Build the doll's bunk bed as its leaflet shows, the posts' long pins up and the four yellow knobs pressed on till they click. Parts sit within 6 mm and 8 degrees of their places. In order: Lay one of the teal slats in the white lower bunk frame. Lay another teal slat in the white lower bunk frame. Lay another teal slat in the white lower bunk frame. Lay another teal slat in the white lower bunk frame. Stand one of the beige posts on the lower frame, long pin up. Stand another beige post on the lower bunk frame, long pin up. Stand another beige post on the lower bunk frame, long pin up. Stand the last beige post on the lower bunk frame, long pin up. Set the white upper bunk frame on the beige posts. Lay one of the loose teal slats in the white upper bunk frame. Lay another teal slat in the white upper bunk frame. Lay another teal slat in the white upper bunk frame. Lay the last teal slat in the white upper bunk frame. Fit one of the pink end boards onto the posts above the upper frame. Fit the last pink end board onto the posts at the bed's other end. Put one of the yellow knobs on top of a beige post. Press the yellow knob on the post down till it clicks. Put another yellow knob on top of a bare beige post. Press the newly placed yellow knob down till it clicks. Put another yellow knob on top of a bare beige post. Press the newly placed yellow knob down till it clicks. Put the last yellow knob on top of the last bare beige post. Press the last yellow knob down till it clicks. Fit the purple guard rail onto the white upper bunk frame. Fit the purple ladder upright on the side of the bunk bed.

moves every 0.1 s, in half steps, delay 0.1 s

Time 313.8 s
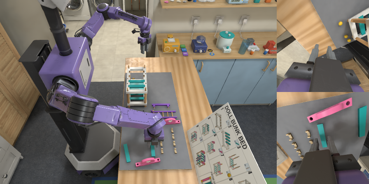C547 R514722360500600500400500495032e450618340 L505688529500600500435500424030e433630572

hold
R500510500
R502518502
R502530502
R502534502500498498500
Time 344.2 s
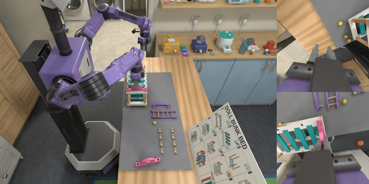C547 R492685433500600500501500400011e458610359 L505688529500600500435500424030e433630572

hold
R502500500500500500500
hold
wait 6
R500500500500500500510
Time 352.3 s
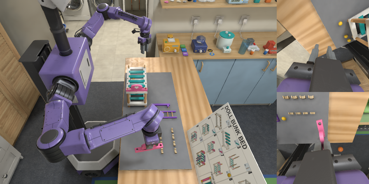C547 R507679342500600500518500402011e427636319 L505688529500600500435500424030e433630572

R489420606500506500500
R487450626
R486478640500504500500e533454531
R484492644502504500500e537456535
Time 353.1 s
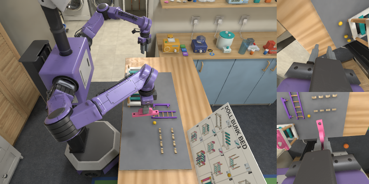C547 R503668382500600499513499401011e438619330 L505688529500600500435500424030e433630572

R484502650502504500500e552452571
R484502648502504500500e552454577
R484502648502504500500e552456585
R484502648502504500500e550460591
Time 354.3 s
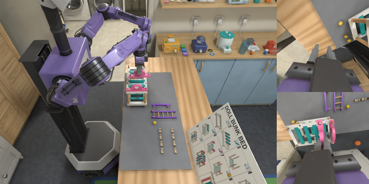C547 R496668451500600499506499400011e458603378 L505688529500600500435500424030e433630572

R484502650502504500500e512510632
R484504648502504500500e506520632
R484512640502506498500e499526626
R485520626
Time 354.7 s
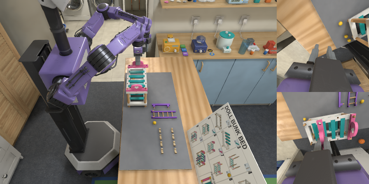C547 R493669474499600499503499400011e460606399 L505688529500600500435500424030e433630572

R489536596502504498500
R494546566
R497546536
R500536516
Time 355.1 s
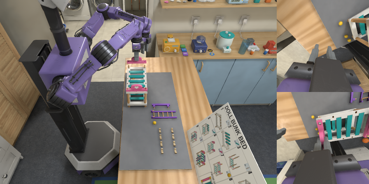C547 R492675487500600499501499400011e459610411 L505688530500600500435500424030e433630572

R500522504502500500500
hold
R500504500
hold
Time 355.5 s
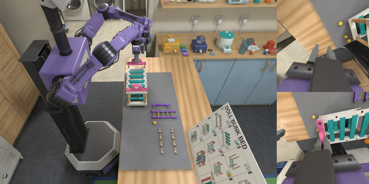C547 R492678488500600500501500400011e460611411 L505688529500600500435500424030e433630572

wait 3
R500500498
R498504496
R498508496
R500512496
R500512498
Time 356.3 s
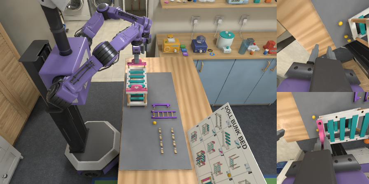C547 R492678487500600500501500400011e460611411 L505688529500600500435500424030e433630572

R500514498
R500514500
R500516500
R500516500
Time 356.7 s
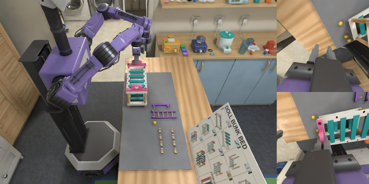C547 R492681487500600500501500400011e460612411 L505688529500600500435500424030e433630572

R500514500
R500514498e506508496
R500514500e506508496
R500514500e506508496
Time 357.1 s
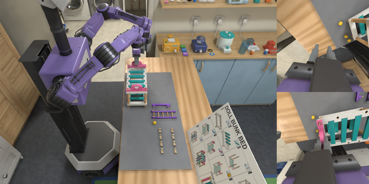C547 R492683487500600500501500400011e461613411 L505688529500600500435500424030e433630572

R500514500
R500512500
hold
hold
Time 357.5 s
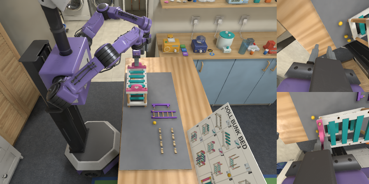C547 R492685487500600500501500400011e462614411 L505688529500600500435500424030e433630572

R498504498500500500500
hold
hold
hold
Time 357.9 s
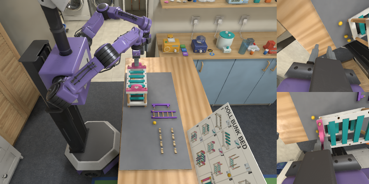C547 R492685487500600500501500400011e462614410 L505688529500600500435500424030e433630572

R500500500500500500500
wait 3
R500500500500500500510
hold
hold
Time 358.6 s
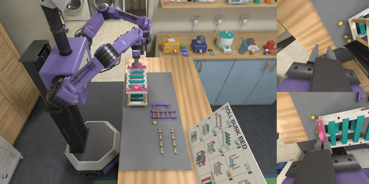C547 R492685487500600500501500400021e462614410 L505688529500600500435500424030e433630572

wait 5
R500488498
R500474498500500500512
R504446494500498500500
R512428484500494500500
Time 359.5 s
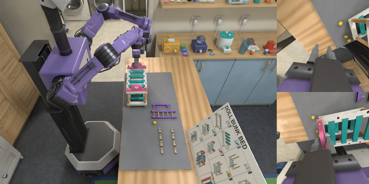C547 R492682487500600500502500400033e461612410 L505688529500600500435500424030e433630572

R535440453500490500500e505486462
R560468422500484500500e520498437
R579504396500482500500e534512421
R589528386500482502500e536522417
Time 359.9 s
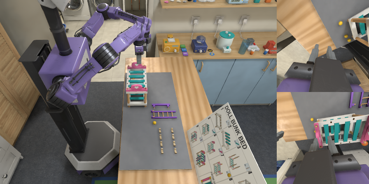C547 R499675478500600500509500400033e463611402 L505688530500600500435500424030e433630572

R589540382498482500500e534528417
R587544382498484500500
R579546380498484500500
R573548376500482500500
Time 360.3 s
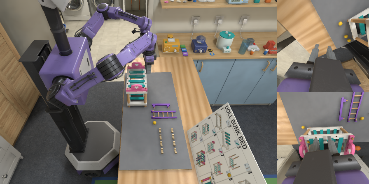C547 R513681460500600500518500402033e468615389 L505688529500600500435500424030e433630572

R561550370500482500500e516534408
R548552367500480500500e509534402
R534552361500482500500e501532396
R520554359498480500500e491530394
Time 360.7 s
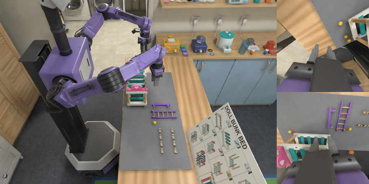C547 R522689439500600501528501404033e470620374 L506688529500600500435500424030e433630572

R504554358498480500500e481528390
R492556360498480500500e473532389
R486560362500480500500e467534391
R483568370500480500500e463538399
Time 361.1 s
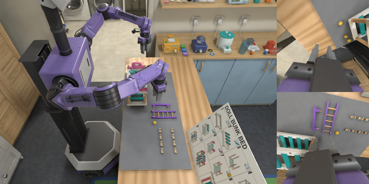C547 R522698417500600500538500408033e466625356 L505688529500600500435500424030e433630572

R485582388500480500500e470546417
R486594412498480500500e480552439
R490594442498482500500
R495586468498486500500
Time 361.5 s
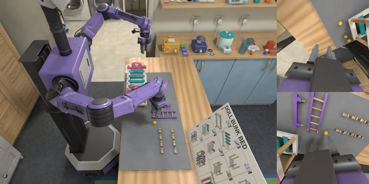C547 R520711401500600500548500412033e462633345 L505688529500600500435500424030e433630572

R498566486
R498546494
R500526498
hold
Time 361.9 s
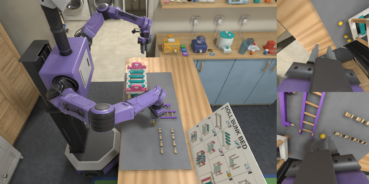C547 R519720399500600500551500414033e463636345 L505688529500600500435500424030e433630572

R500504500
hold
hold
R498510500
R498522500
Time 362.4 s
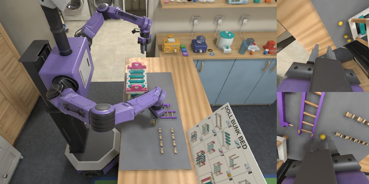C547 R519721399500600500551500414033e463637345 L505688529500600500435500424030e433630572

R498536500
R500540500
R500538500e506522502
R498530500
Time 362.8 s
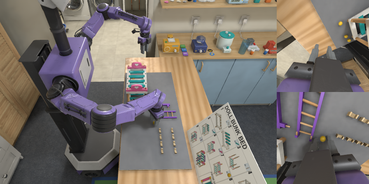C547 R519727399500600499551500414033e464639346 L505688529500600500435500424030e433630572

R498518500
R500510500
hold
R500502500500500500467
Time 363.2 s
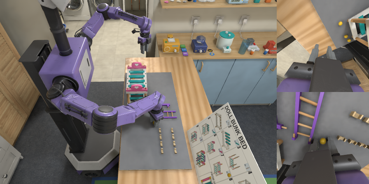C547 R519729399500600500551500414033e465641345 L505688529500600500435500424030e433630572

R500500500
hold
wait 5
R500488500
R498474502
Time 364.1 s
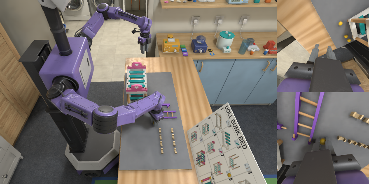C547 R519729399500600500551500414020e465641346 L505688529500600500435500424030e433630572

R496448508502506500500
R493426520500514500500
R485404536500522500500e492450508
R479392555500526500500e494442518
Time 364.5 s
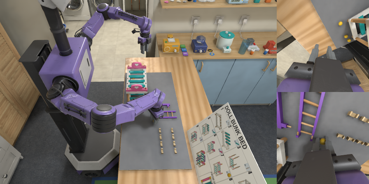C547 R519721401500600500548500412020e463635346 L505688529500600500435500424030e433630572

R472388569500528502500e495438526
R470388575500530502500e497434536
R468390579500530502500e495432542
R468390581500530500500e493432548
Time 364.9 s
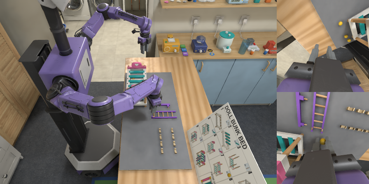C547 R515704411500600500534500406020e462625350 L505688529500600500435500424030e433630572

R468390581500530500500e491432552
R468392581500530500500e489434556
R468402579500530502500
R470420575500530502500
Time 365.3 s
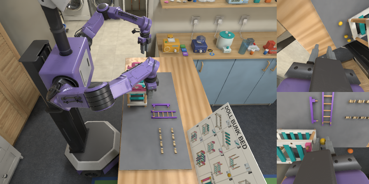C547 R510687424500600500518500402020e461614359 L505688529500600500435500424030e433630572

R478458557500526500500
R485494538502522500500
R493518520502514500500
R496526508
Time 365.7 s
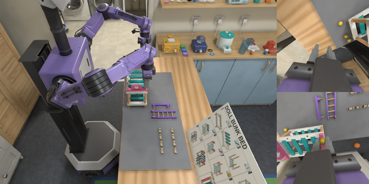C547 R506680433500600500503500400020e460610365 L505688530500600500435500424030e433630572

hold
hold
hold
R500500500
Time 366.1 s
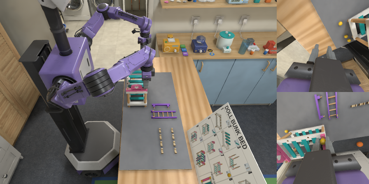C547 R506683434500600500502500400020e461610365 L505688529500600500435500424030e433630572

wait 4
R498502500
R498504500
R498508498498502500500
R498510498
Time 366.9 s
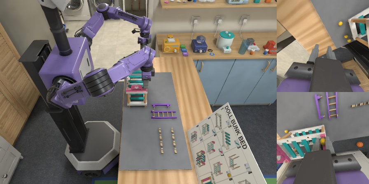C547 R506683434500600500502500400020e461610365 L505688529500600500435500424030e433630572

R500514500
R500514500500500500500e506510496
R500516500
R500514500
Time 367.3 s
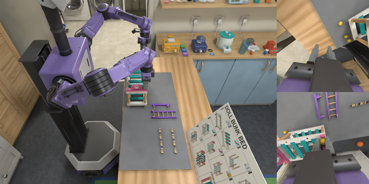C547 R506685434500600500501500400020e461611365 L505688529500600500435500424030e433630572

R500512500
R500508500
hold
hold
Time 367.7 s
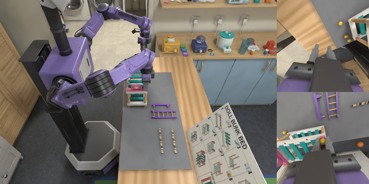C547 R506687434500600500501500400020e462612365 L505688529500600500435500424030e433630572

R500502500500500500510
R500502500500500500507
hold
hold
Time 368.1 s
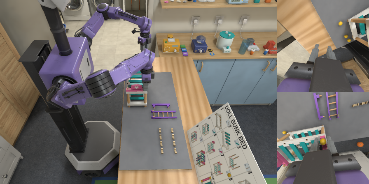C547 R506687434500600500501500400027e462612365 L505688529500600500435500424030e433630572

R498498500
hold
R500492498
R500476498
R500460500
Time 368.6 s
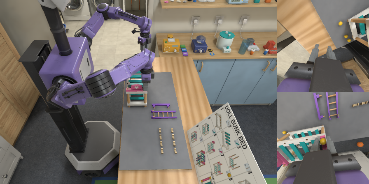C547 R506687434500600500501500400027e462612365 L505688529500600500435500424030e433630572

R500462500
R500476500500500500473
R502490500
R502500500
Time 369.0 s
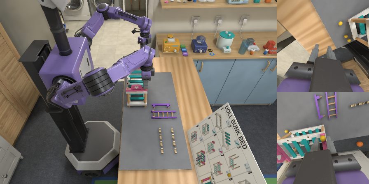C547 R506682434500600500501500400006e460610365 L505688529500600500435500424030e433630572

R502506500
R500510500
R498514500
R498514500
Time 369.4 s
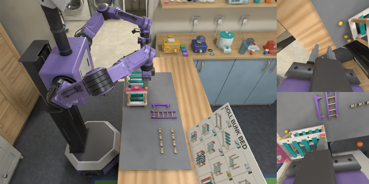C547 R506683434500600500501500400000e460610365 L505688529500600500435500424030e433630572

R500516500
R500520498e508512496
hold
R500518498
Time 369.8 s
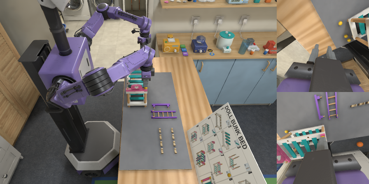C547 R506683434501600500501500400000e461610365 L505688529500600500435500424030e433630572

R502504498
R502492498
R502488498
hold
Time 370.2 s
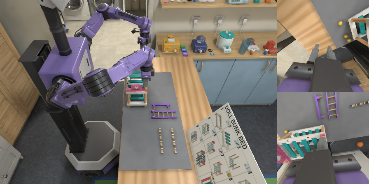C547 R506683434500600500501500400000e461610365 L505688529500600500435500424030e433630572

hold
hold
hold
hold
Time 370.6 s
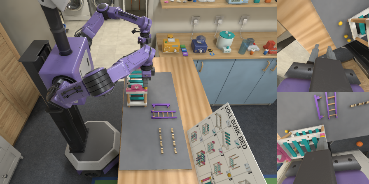C547 R506681433500600500501500400000e460610365 L505688529500600500435500424030e433630572

R500490500 L500506494498504498503
R500478496 L500512488496508496500
R499466474 L501524474492516494500
R501462446e477496457 L503538460490524490500
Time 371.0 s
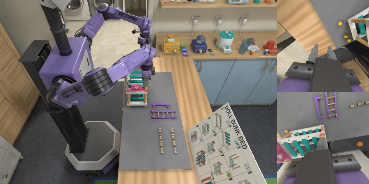C547 R506680433500600500501500400000e459609364 L506689528501600499433500426033e433631572

R504476410e470506429 L505550446486530486500
R505496386e466518413 L504558436484536484500
R505516370e461528405 L502562432482540484500
R504524366e457534405 L502564430480540485500
